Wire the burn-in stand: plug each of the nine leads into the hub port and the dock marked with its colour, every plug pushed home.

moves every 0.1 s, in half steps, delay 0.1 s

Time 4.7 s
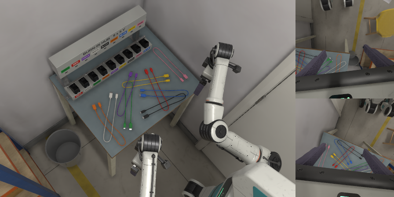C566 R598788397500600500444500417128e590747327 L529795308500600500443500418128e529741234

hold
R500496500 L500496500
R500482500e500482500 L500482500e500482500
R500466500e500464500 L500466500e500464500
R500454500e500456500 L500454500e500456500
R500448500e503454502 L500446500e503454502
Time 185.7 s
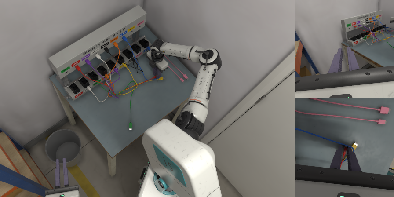C566 R553863443511599493562488422017e597758409 L441819311482517597598503518017e476792176

hold
R496502495499500502483
hold
R500502497
hold
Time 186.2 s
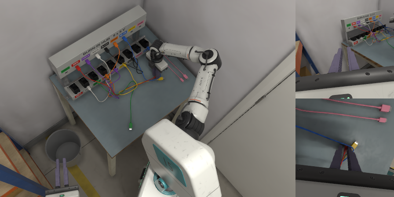C566 R553863443511599493562488422017e597758409 L441819311482517597598503518017e476792176

hold
hold
hold
hold
R498496503
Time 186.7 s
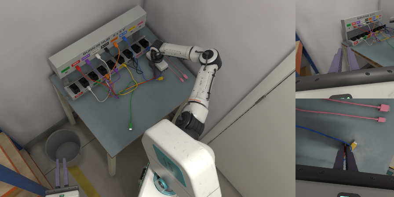C566 R553863442511599493562487422007e598757409 L441819311482517597598503518017e476792176

R498482503
R497452500
R497422498500496500500
R496406492500486500500e528468485
R492406484500470500500e529472484
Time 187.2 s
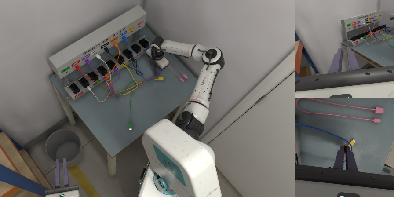C566 R552850442511599494564488424007e602751406 L441819311482517597598503518017e476792176

R485428472502450501500e522476486
R479456461503434500500e514482490
R476480454503424500500e510488493 L503500502
R475494455502420501500e509492494 L508500506500502500500
R476500454500420503500 L522500518501506498500
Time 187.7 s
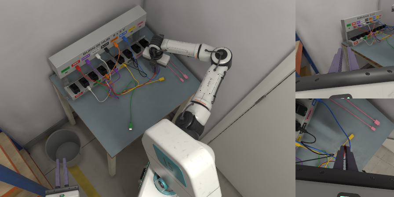C566 R547837433511599503595490470007e606747404 L442819312482517597598503518017e476792176

R476500454499420504500 L534500532503510500500
R476500454499420504500 L549502545503516500500e491524530
R475502453500422503500 L562504554504520498500
R475502455500422503500 L569506561504522498500
R475500455499420504500 L574508565504522498500
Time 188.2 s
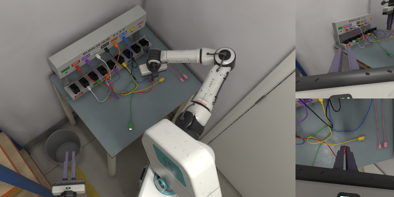C566 R541837420504599510590492544007e608744402 L454819323495514599600502504017e473799185

R476500454498420503500 L574508565504522498500
R475500453498420503500 L575510563504524498500
R474500454498420503500 L574512562504524498500
R475500455498420503500 L575516563504522498500
R476500454496420502500e499514504 L575518563504522498500
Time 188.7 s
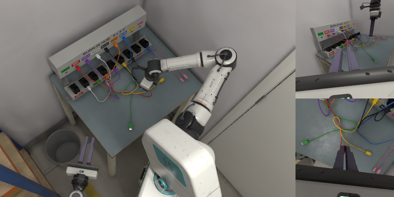C566 R534837407494600508535495594007e609743402 L475822341517510598598500483017e471808202

R475500453496420502500 L574520562504524498500
R475500453496418502500 L574522562504524498500
R476500454496420502500 L574524562504522498500
R476500454496420502500 L574526562506522499500e523528582
R478500455496422499500 L572528561506522499500
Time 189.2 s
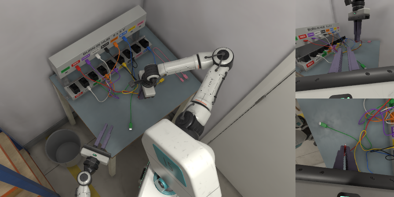C566 R527836395489599498460498592007e605748405 L495828358539505592592500461017e476817224

R477500459496428499500 L569530559504522498500
R482500467497440500500 L564528555504520498500
R488500479499462502500 L554524545501516498500
R494500488500480500500 L541520532500512500500
L523512519500506500500
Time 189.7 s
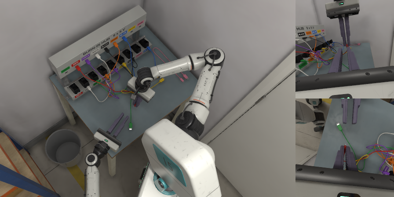C566 R523837386493599491419500559007e599755408 L512835373555500583583500445017e485821244

L509506509500502500500
R500500500500500500500 L502502504
hold
L500500500
hold
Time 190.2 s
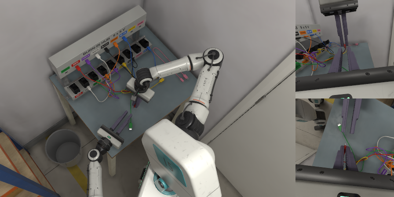C566 R522837386493599491418500557007e599755408 L515837374557500582582500443017e486821246

L500500500
L504500505
L507500510
L512500518
L515500523
L517500524
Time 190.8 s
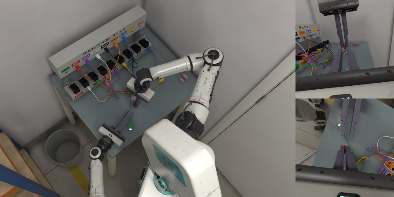C566 R522837386493599491418500557007e599755408 L517837378557500582582500443017e488820250

L518500523
L513500519
L510500514500500500500
L504500508
hold
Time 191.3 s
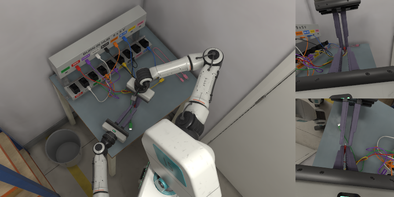C566 R522837386493599491418500557007e599755408 L520837383557500582582500443017e490820254

hold
L500500500500500500484
hold
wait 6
R500500500500500500519
hold
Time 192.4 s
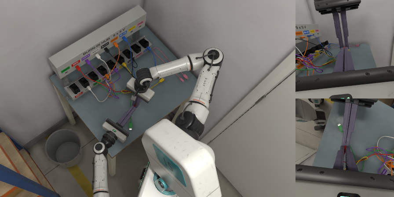C566 R522837386493599491418500557007e599755408 L520837383557500582582500443001e490820254

hold
hold
hold
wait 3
L500500500513500516500
L500500500526500536500e503502500
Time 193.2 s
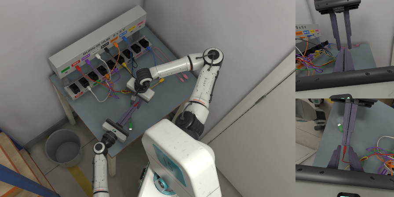C566 R522837386493599491418500557026e599755408 L520837383557500582582506443001e491820254

R500502503496500502500 L501500498542500559500
R502504504495500504500 L500500500553500577500
R503504502494500505500 L502500501557500585500
R503504502492500504500 L500500500561500587500
R502504504493500503500 L500500500561500587500e513506502
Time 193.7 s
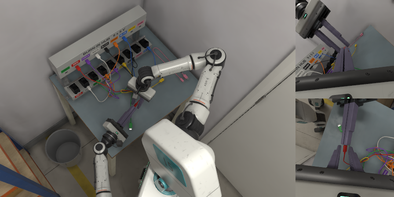C566 R523837386490598486418500557026e602752407 L520836383557500582550579465001e495823255

R500504503495500504500 L500500500557500582500
L500500500546500567500
R502502501499500502474 L500500500532500548500
L500500500519500526500
R500500500
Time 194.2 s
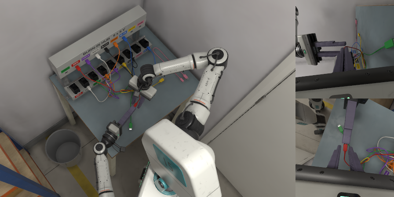C566 R523838387488598483418500557026e603751406 L520837383557500582500600500001e498824255

L500500500
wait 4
L500500500500500500515
hold
hold
hold
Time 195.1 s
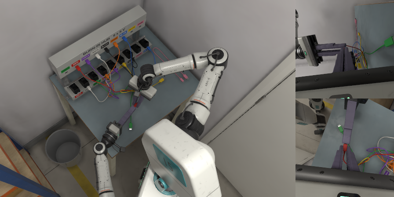C566 R523838387488598483418500557012e603751406 L520837383557500582500600500001e498824255

hold
hold
L496500495
L490500486
L481500474
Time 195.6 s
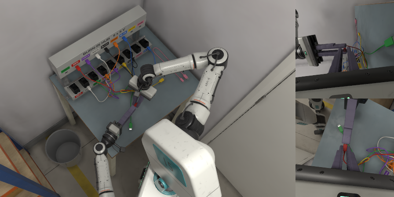C566 R523838387488598483418500557012e603751406 L520837382557500582500600500016e497824254

L474500464
L471500458
L470500456e478504458
L473500461
L479500471
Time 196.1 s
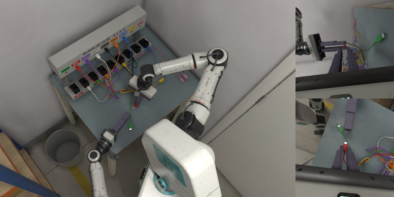C566 R523838387488598483418500557012e603751406 L513837372557500582500600500016e493826243

L488498482
hold
hold
hold
hold
L495498497500498497500
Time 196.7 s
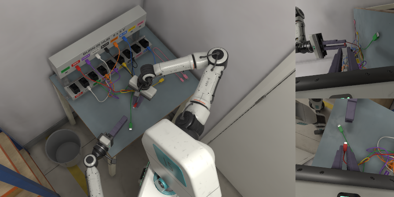C566 R523838387488598483418500557012e603751406 L510836368557500582500600500016e492826241

L488494489497496493500
R498500499500502500500 L470484476494492481500
R493500500500506500500 L452474464490486469500
R476502503500518500500 L434466448487480459500
R457506506500534500500 L422462437486476451500e492504411
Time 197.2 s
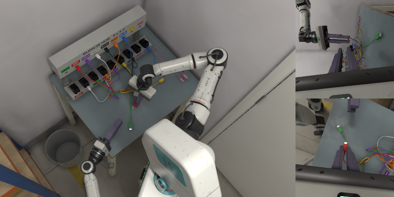C566 R521838387487598484422500562012e601752407 L500831360547495588522597494016e491828230

R434510507500552500500 L417462434485474448500
R415512509500568500500 L417466434484474447500
R405512509499574502500 L415470433484474447500
R403512509500576503500 L414474431485474448500
R403510512502578501500 L415478433487474446500
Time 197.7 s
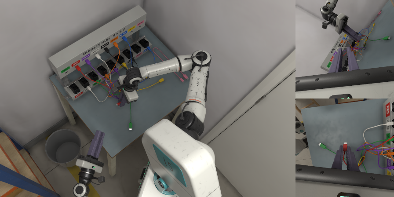C566 R498841389480598493472501596012e585770412 L477822342520493598568573492016e488824205

R404512511502578501500e404562498 L415482433485474445500
R403512509502578501500 L415486433484474447500
R404512511502578501500 L417490431485472448500
R404514511502578501500 L417494431485472448500
R406512512502576501500 L420496433485476448500e468422441
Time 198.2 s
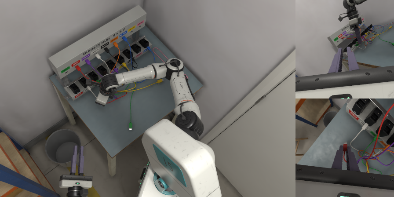C566 R472845392481598509544500590012e556785408 L454819323493505600595531506016e482808184

R418512513502566501500 L431500441487480456500e474426454
R432514513502552501500 L446502452488482465500e477434467
R450518519502532501500 L466500468492488477500e485454480
R467520523502516501500 L482500484496494488500e493476490
R477518523 L493502495e497492498
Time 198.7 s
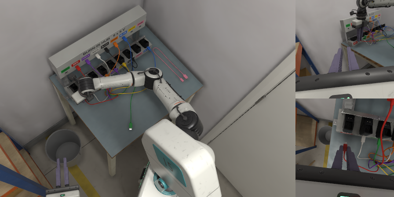C566 R455849396487598516576500565012e538790399 L441819311482517597598504518016e477793176

R483516520 Le498498499
R488510514
R494506508
hold
hold
